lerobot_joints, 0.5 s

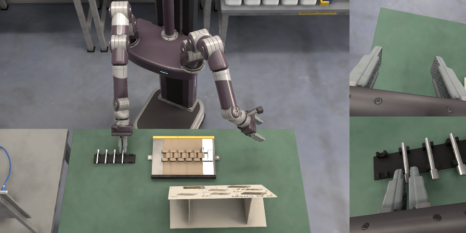R joints -26 21 76 36 -38 1 -141, 597 70 26, 66 31 -69, 43 -91 0, 11. L joints 45 28 13 90 122 -48 110, 301 632 161, -29 61 -74, 91 42 -1, 77. Torso joints 673. Base. Camera 1252 697 1775, -46 -24 -86, -43 90 -2
{"right_j1.pos": -25.8, "right_j2.pos": 21.2, "right_j3.pos": 76.0, "right_j4.pos": 35.8, "right_j5.pos": -38.4, "right_j6.pos": 0.6, "right_j7.pos": -141.1, "right_grip.pos": 12, "left_j1.pos": 45.3, "left_j2.pos": 28.1, "left_j3.pos": 13.4, "left_j4.pos": 90.2, "left_j5.pos": 122.3, "left_j6.pos": -48.4, "left_j7.pos": 109.7, "left_grip.pos": 82, "t1.pos": 673.3, "forward.pos": 0.0, "left.pos": 0.0, "turn_left.pos": 0.0}

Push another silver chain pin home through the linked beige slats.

{"right_j1.pos": -30.5, "right_j2.pos": 13.0, "right_j3.pos": 77.3, "right_j4.pos": 38.5, "right_j5.pos": -38.7, "right_j6.pos": 6.1, "right_j7.pos": -137.8, "right_grip.pos": 0, "left_j1.pos": 45.4, "left_j2.pos": 28.2, "left_j3.pos": 13.3, "left_j4.pos": 90.2, "left_j5.pos": 122.3, "left_j6.pos": -48.3, "left_j7.pos": 109.7, "left_grip.pos": 82, "t1.pos": 673.2, "forward.pos": 0.0, "left.pos": 0.0, "turn_left.pos": 0.0}
